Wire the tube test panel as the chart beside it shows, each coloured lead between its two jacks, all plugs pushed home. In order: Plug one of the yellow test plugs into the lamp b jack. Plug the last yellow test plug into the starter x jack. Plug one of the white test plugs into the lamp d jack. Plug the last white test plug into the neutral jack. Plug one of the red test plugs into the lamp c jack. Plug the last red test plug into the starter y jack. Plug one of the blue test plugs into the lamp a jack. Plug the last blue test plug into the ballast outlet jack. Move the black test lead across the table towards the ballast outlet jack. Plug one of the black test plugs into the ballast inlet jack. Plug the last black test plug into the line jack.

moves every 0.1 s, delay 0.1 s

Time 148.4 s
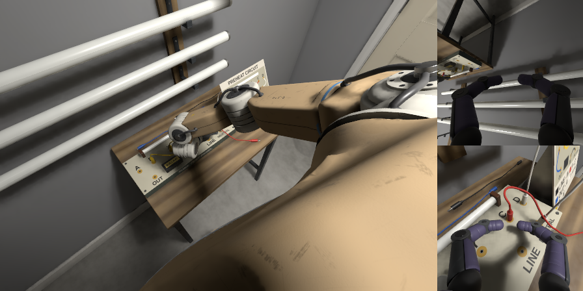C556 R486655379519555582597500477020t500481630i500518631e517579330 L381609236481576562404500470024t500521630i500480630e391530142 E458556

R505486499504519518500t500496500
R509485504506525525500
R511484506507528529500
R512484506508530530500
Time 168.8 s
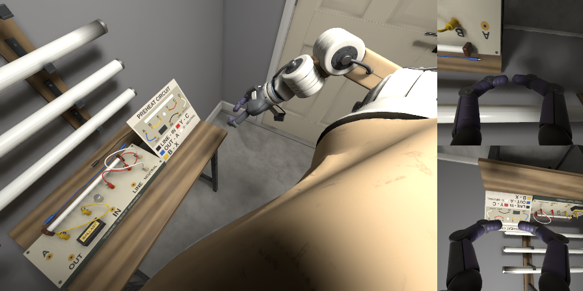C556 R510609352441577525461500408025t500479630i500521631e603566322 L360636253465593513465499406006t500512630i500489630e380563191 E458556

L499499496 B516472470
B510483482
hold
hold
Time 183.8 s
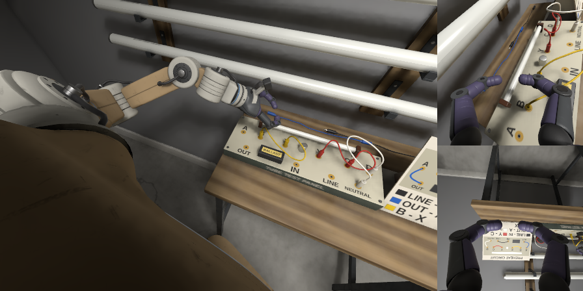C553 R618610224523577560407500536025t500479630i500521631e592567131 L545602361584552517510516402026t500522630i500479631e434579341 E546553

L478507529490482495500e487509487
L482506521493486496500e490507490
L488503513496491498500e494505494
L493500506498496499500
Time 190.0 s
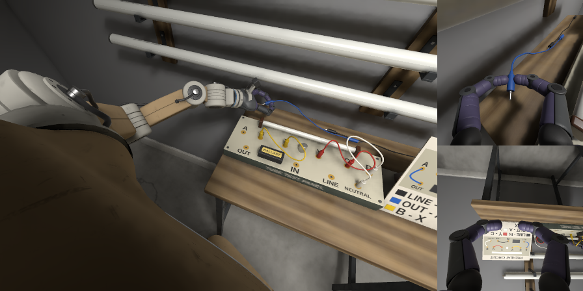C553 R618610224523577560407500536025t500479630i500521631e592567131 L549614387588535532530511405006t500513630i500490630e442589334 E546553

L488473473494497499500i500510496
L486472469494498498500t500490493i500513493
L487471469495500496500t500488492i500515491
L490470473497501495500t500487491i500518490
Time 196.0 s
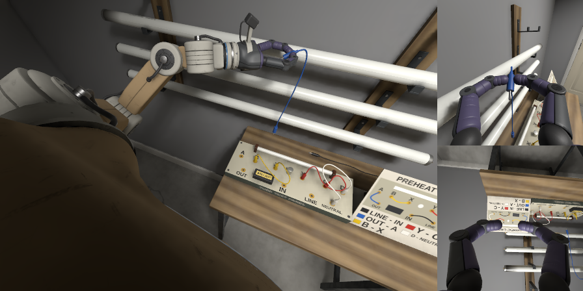C553 R620610226523577560407500536025t500479630i500521631e595567133 L547558367599502516516499401007t500513630i500490630e436586335 E546553

L506466483502506487500
L507466480502506488500
L510468476501506488500
L513473474500507490500
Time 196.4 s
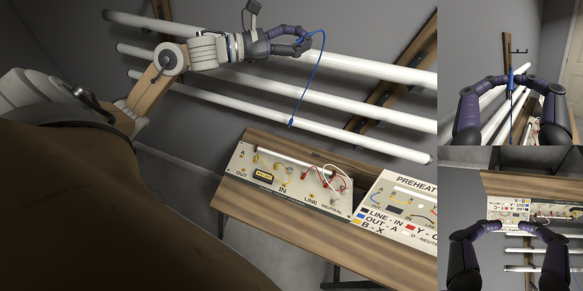C553 R620610226523577560407500536025t500479630i500521631e595567133 L550545360599485508508499400007t500513630i500490630e440588335 E546553

L517477469500508492500
L520480465500509494500
L524483459500510495500
L527486456501510496500
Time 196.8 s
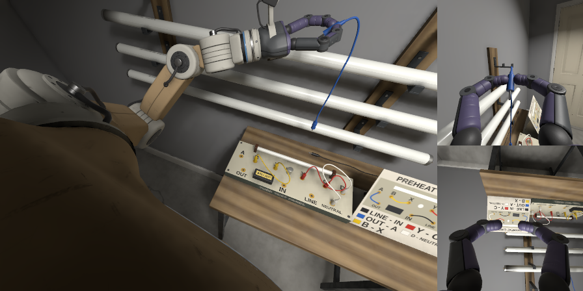C553 R620610226523577560407500536025t500479630i500521631e595567133 L558536347597475497497499400007t500513630i500490630e450590334 E546553

L528490454501510497500
L528493454500510498500
L528497455500511499500
L530500455500511500500t500490492i500512494
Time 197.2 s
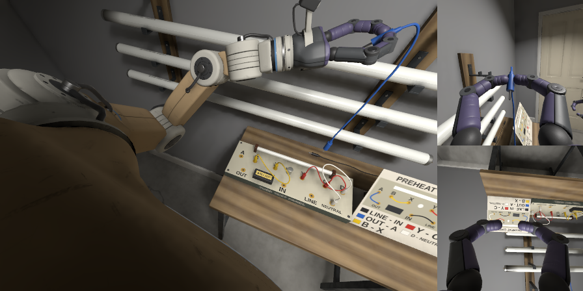C553 R620610226523577560407500536025t500479630i500521631e594567133 L570533328594471484483500402007t500513630i500490630e463591332 E546553

L530504455501510501500t500490493i500511495
L529507456501510501500t500489492i500513494
L528510458501509502500t500487491i500516492
L528513459501509503500t500488491i500515493
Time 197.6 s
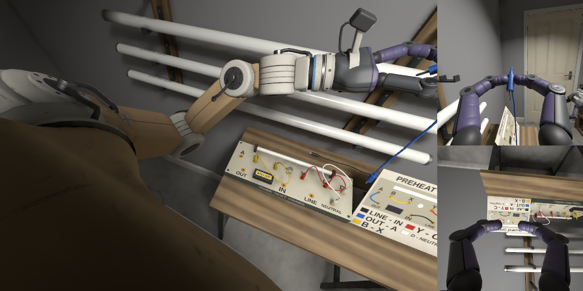C553 R620610226523577560407500536025t500479630i500521631e594567133 L583535309591472470468500405007t500513630i500490630e476591327 E546553

L524517463502508504500t500487491i500516492
L521520467502507504500t500486489i500518490
L516523474502505506500t500484488i500520488
L512526479503504507500t500483487i500522486
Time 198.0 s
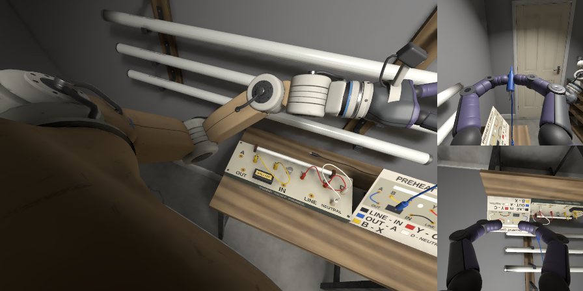C553 R620610226523577560407500536025t500479630i500521631e594567133 L593543295589478459458500409006t500513630i500490631e485591322 E546553

L509530482504503509500t500485488i500520488
L508536484505502510500t500488491i500516492
L506542487505500511500t500491493i500511496
L504547489506499512500i500510496
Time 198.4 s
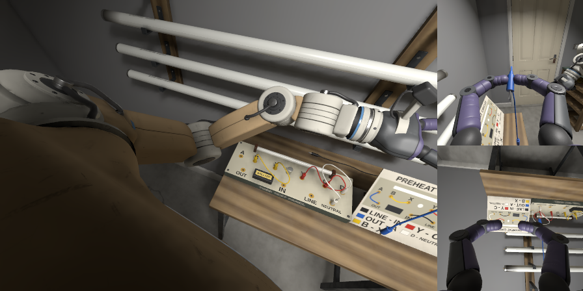C553 R620610226523577560407500536025t500479630i500521631e594567133 L598557287589492455455500411006t500513630i500490631e487591320 E546553

L501548492506497513500
L500546494505497512500t500490493i500513494
L500541496504497510500t500489492i500515491
L500535497504497508500i500514492e497504497
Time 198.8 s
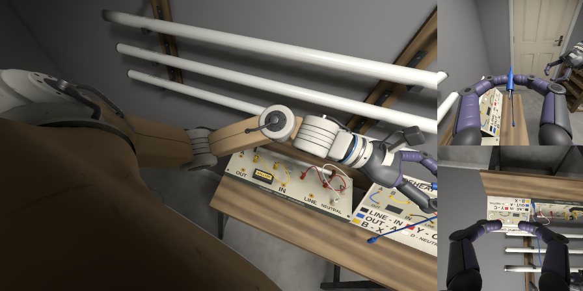C553 R620610226523577560407500536025t500479630i500521631e594567133 L599578284590510458458499409006t500513629i500490631e486594317 E546553

L499529498504497507500t500492494i500510495
L498523499503497505500
L499517500502498503500
L499512499
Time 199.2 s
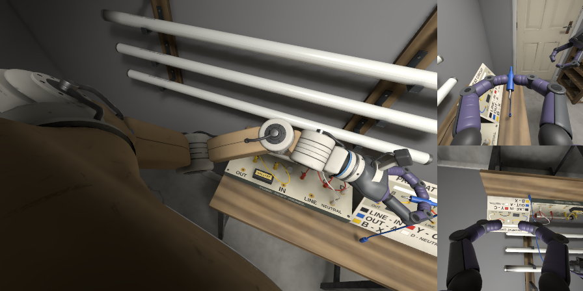C553 R620610226523577560407500536025t500479630i500521631e594566133 L599590283591520463462500408006t500513629i500490631e484595315 E546553

L498507500500500501500
L498505500
L498503500
L499503500
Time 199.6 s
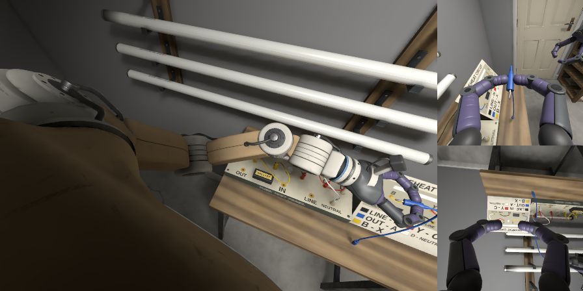C553 R620610226523577560407500536025t500479630i500521631e594566133 L600593283590521463462500408006t500513629i500490631e483596315 E546553

L498503500
L498504500
L498504500
L499503500
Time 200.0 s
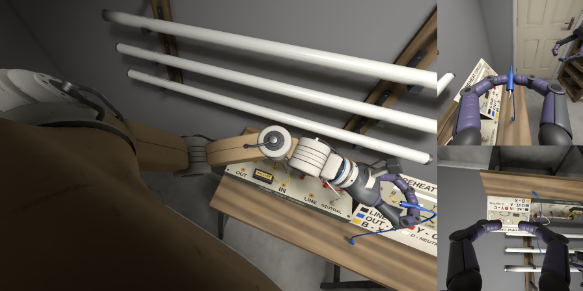C553 R620610226523577560407500536025t500479630i500521631e594566133 L600595283590521463462500408006t500513629i500490631e483597314 E546553

L499503500
L498503500
L498503500
L498503500
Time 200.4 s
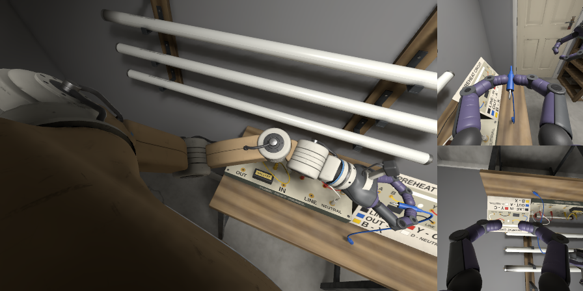C553 R620610226523577560407500536025t500479630i500521631e594566133 L600597283590521463462500408006t500513629i500490631e482597314 E546553

hold
hold
Lt500492495i500511494
hold
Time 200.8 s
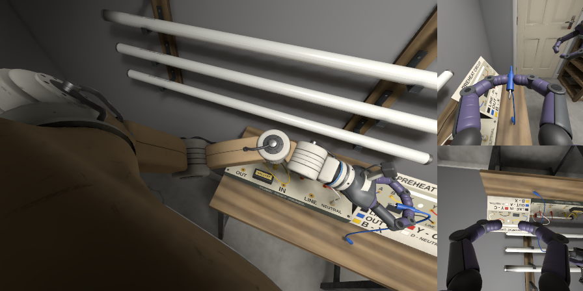C553 R620610226523577560407500536025t500479630i500521631e594566133 L600598283590521463462500408006t500513629i500490631e482598313 E546553

hold
hold
hold
L498498501
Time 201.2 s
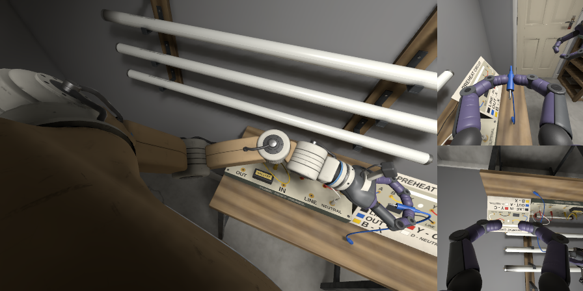C553 R620610226523577560407500536025t500479630i500521631e594566133 L600598283590521463462500408006t500513630i500490631e482598313 E546553

hold
hold
hold
L493500503
L486500505500499501500
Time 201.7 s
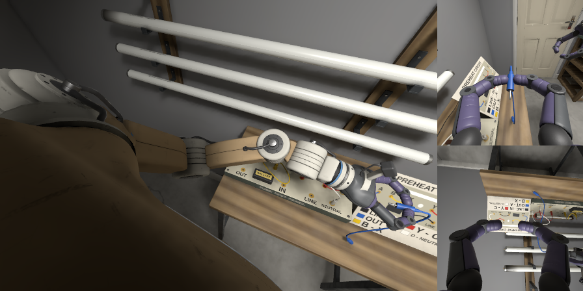C553 R620610226523577560407500536025t500479630i500521631e594566133 L599598283590521463462500408006t500513630i500490631e482598313 E546553

L480501508501499502500
L477501510501499503500
L473504512501500503500
L471505513501500503500i500512493
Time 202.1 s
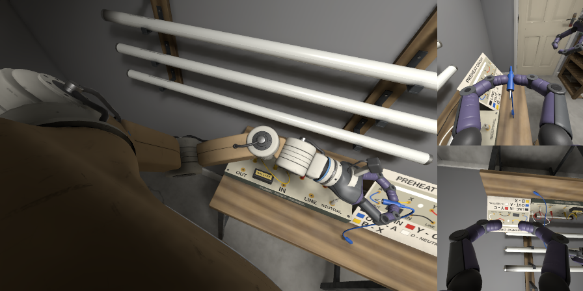C553 R620610226523577560407500536025t500479630i500521631e594566133 L593599287590524464463500407006t500513630i500490631e476599316 E546553

L469507513502499504500t500490493i500515491
L468510514502499504500t500488492i500517489e473499513
L466514515502499504500t500487491i500519487
L465517515502500505500t500486490i500522485
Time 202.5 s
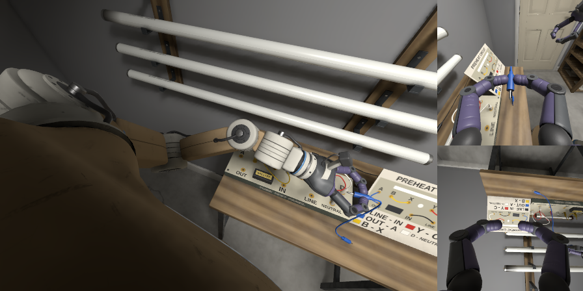C553 R620610226523577560407500536025t500479630i500521631e594567133 L581602292589529466464500407006t500513630i500490631e465600320 E546553

L463522515502500506500t500489492i500517489
L464525516502500505500
L464527516502499505500t500489493i500516490
L464530516502499505500t500492495i500511494
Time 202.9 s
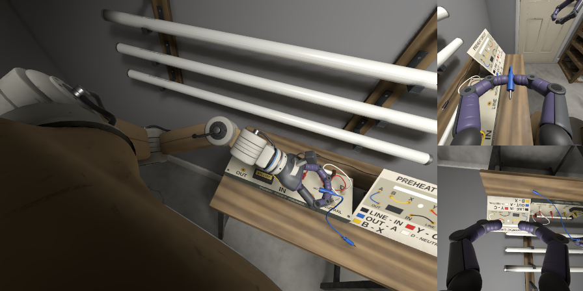C553 R620610226523577560407500536025t500479630i500521631e594567133 L567611298587537467465500406006t500513630i500490631e452599323 E546553

L466531515502500505500
L467533514502501505500
L468534513501501505500
L469534512501502505500
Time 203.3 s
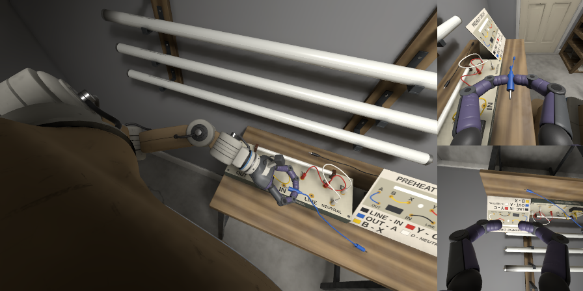C553 R620610226523577560407500536025t500479630i500521631e595567133 L553625305584544469465500406006t500513630i500490631e438597324 E546553

L470536511502503505500
L471537511502503505500
L471539509502504504500
L471539508502505504500
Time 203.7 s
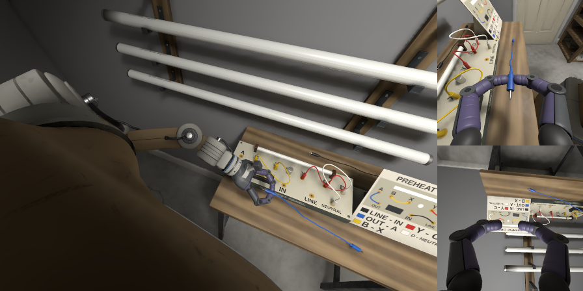C553 R620610226523577560407500536025t500479630i500521631e595567133 L541640309580550467462500407006t500513630i500490631e431595324 E546553

L470539507502506503500
L471537506501507502500i500513493
L469535505501508501500i500511493
L468533505501508501500i500513493
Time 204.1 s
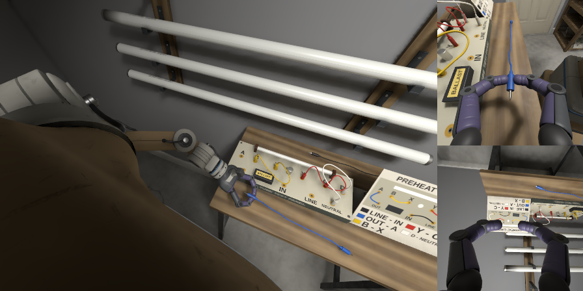C553 R620610226523577560407500536025t500479630i500521631e595567133 L529656312575554462455500411006t500513630i500490631e429594324 E546553

L471526506501507501500i500511493
L475520506500507501500
L481514506499506500500
L487509505499504500500
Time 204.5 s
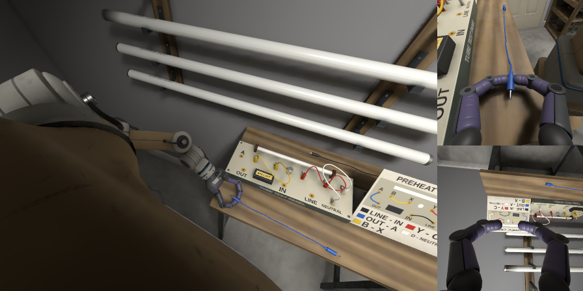C553 R620610226523577560407500536025t500479630i500521631e595567133 L518668314570555455445501416006t500513630i500490631e431593326 E546553

L493504503
hold
L499499500
hold
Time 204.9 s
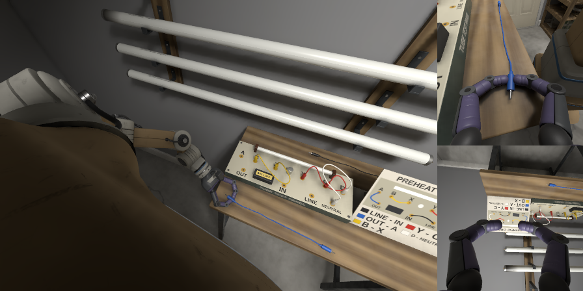C553 R620610226523577560407500536025t500479630i500521631e595567133 L514671316569554452442500418006t500513630i500490631e433592328 E546553

Lt500494496i500509495
Lt500498499i500503499
Lt500501500i500499500
Lt500503500i500497500
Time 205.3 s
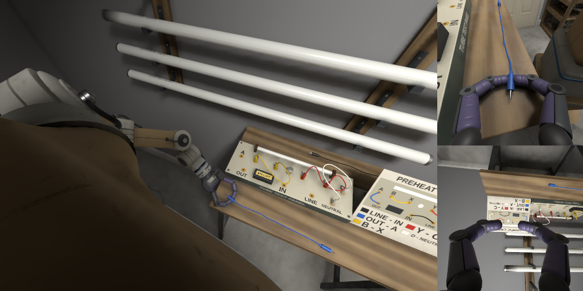C553 R620610226523577560407500536025t500479630i500521631e595567133 L514671316569554452442500418006t500513630i500490631e433592328 E546553

Lt500505500i500495500
Lt500508500i500491499
Lt500504500i500493500
Li500496500
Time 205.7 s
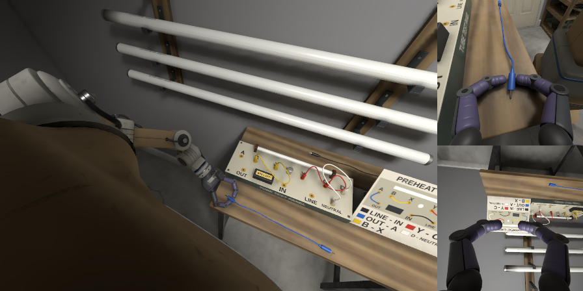C553 R620610226523577560407500536025t500479630i500521631e595567133 L514671316569554452442500418017t500519630i500485631e433592328 E546553

Lt500499500
hold
L499497499
L498488500
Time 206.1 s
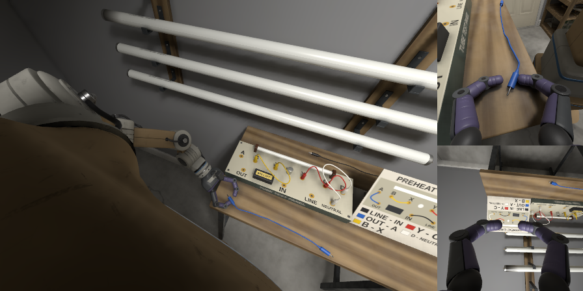C553 R620610226523577560407500536025t500479630i500521631e595567133 L514671316569554452442500418022t500520630i500481631e433592328 E546553

L497480501501500501500
L498479500504499506500
L501481499507497512500
L503481497511496518500e491488508
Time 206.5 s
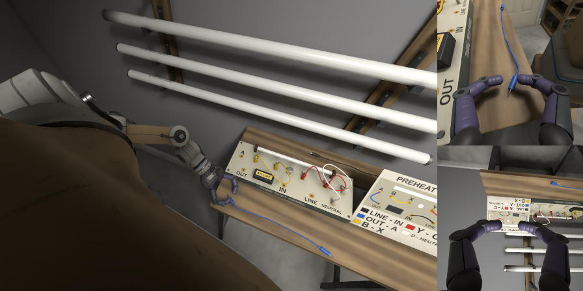C553 R620610226523577560407500536025t500479630i500521631e595567133 L514665316567558453443500418022t500520630i500481631e428590328 E546553

L504480496514495522500
L504481497514495523500
L503484498513495520500
L502490500509497512500
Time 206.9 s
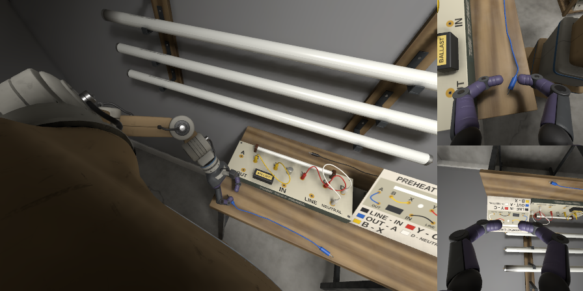C553 R620610226523577560407500536025t500479630i500521631e595567133 L515659315550581469449499414022t500520630i500481631e428586332 E546553

L501495500
hold
hold
hold
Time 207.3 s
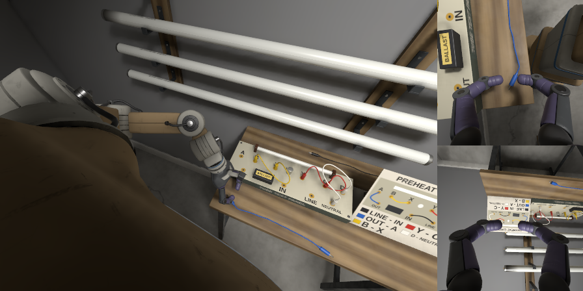C553 R620610226523577560407500536025t500479630i500521631e595567133 L515656316541588477451500413022t500520630i500481631e433587334 E546553

hold
hold
L500500499
hold
hold
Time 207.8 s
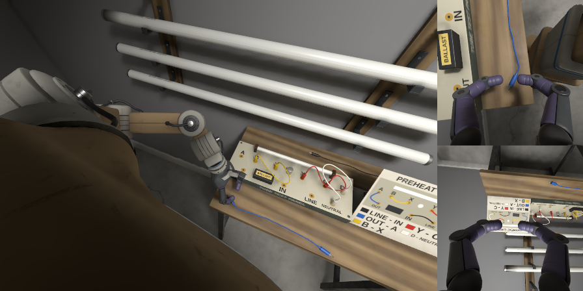C553 R620610226523577560407500536025t500479630i500521631e595567133 L515656315541588477451500413022t500520630i500481631e433587334 E546553

hold
L499486499t500499500i500501500
L500473499
L500463500
L499460500
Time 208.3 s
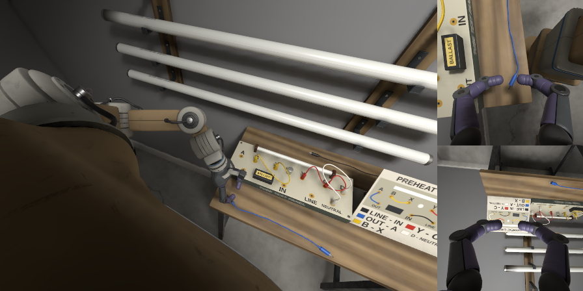C553 R620610226523577560407500536025t500479630i500521631e595567133 L516651315542588477451500413021t500519630i500482631e433585335 E546553

L499460500e507478520
L499463500e508474522
L498477500e505481515
hold
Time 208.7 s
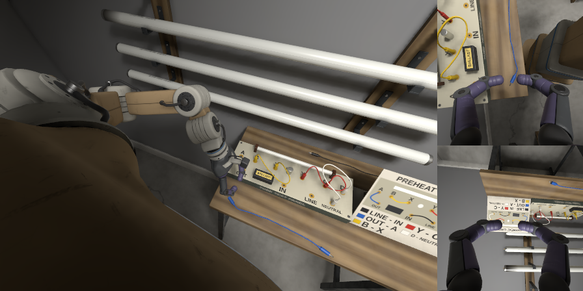C553 R620610226523577560407500536025t500479630i500521631e595567133 L516636315542588478451501413020t500519630i500482631e435577343 E546553

hold
hold
L501499500
L507500502502501498500
